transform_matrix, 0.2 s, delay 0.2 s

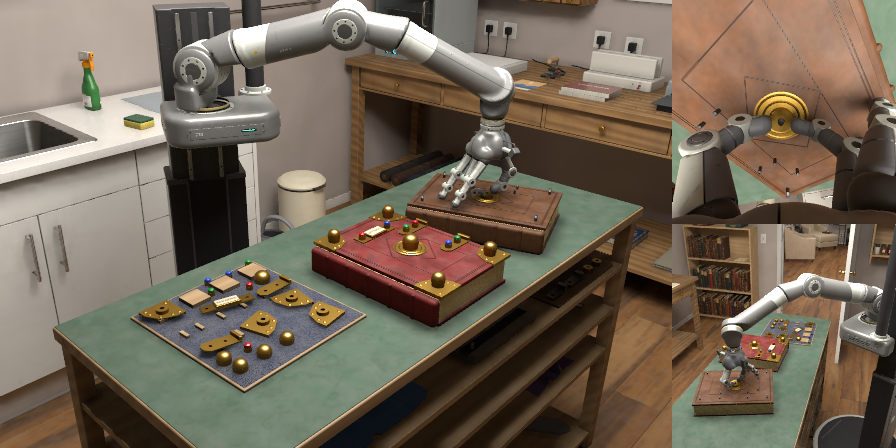R 366 672 942, 1 0 -100, 12 -99 0, 23, tips 0 -27 159, 30 113 166, 0 19 161, -30 113 166. Base. Camera 1832 -203 1616, -87 27 -42, 30 95 0
matrix: 0.993 0.116 0.007 0.366 0.116 -0.993 -0.004 0.672 0.006 0.005 -1.000 0.942; gripper: 0.023; thumb: 0.000 -0.027 0.159; index: 0.030 0.113 0.166; middle: 0.000 0.019 0.161; ring: -0.030 0.113 0.166
base: 0.000 0.000 0.000

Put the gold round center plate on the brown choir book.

matrix: 0.993 0.116 0.007 0.365 0.116 -0.993 -0.003 0.672 0.006 0.004 -1.000 0.942; gripper: 0.033; thumb: 0.000 -0.033 0.159; index: 0.030 0.106 0.171; middle: 0.000 0.024 0.161; ring: -0.030 0.110 0.169
